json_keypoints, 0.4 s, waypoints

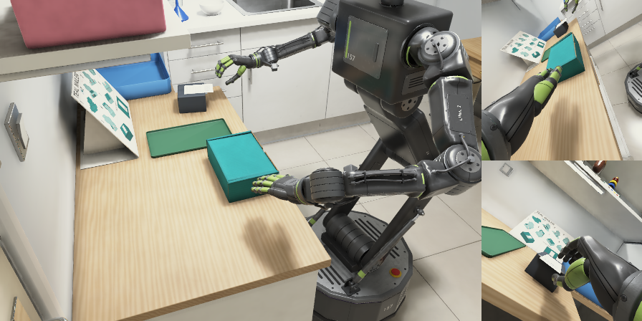R 315 -535 903, 77 -2 -63, 63 0 77, 36, tips 15 21 124, 21 72 125, 4 72 125, -12 73 122, -28 75 109. L 491 228 883, 2 -17 -99, -14 98 -17, 29, tips 55 -104 74, 27 -143 97, 4 -153 102, -17 -145 97, -40 -123 85. Base. Camera 919 864 1589, -35 -73 -59, -89 45 -3
{"right": {"points": [222.3, -532.8, 979.4, 297.5, -534.8, 881.8, 332.8, -534.9, 924.9], "thumb": [14.9, 21.5, 124.0], "index": [21.2, 72.2, 125.3], "middle": [3.9, 72.3, 125.3], "ring": [-12.5, 73.1, 121.8], "little": [-27.8, 74.6, 109.3]}, "left": {"points": [489.2, 248.6, 1001.3, 487.7, 252.4, 878.9, 494.6, 204.1, 887.2], "thumb": [55.1, -103.7, 74.1], "index": [26.8, -143.4, 96.8], "middle": [4.4, -152.9, 101.9], "ring": [-17.4, -145.2, 97.1], "little": [-39.8, -123.1, 85.4]}, "base": [0.0, 0.0, 0.000]}

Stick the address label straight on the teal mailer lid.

{"right": {"points": [239.4, -538.8, 925.6, 330.7, -539.9, 842.9, 358.0, -539.6, 892.2], "thumb": [15.1, 21.2, 123.8], "index": [21.2, 72.1, 125.0], "middle": [3.9, 72.6, 126.0], "ring": [-12.5, 72.8, 121.1], "little": [-27.6, 75.2, 109.7]}, "left": {"points": [489.9, 248.3, 1000.9, 488.3, 252.5, 878.4, 495.3, 203.7, 886.9], "thumb": [55.1, -103.6, 74.1], "index": [26.9, -142.8, 96.7], "middle": [4.3, -152.9, 101.9], "ring": [-17.3, -145.2, 97.1], "little": [-39.9, -122.3, 86.0]}, "base": [0.0, 0.1, 0.000]}
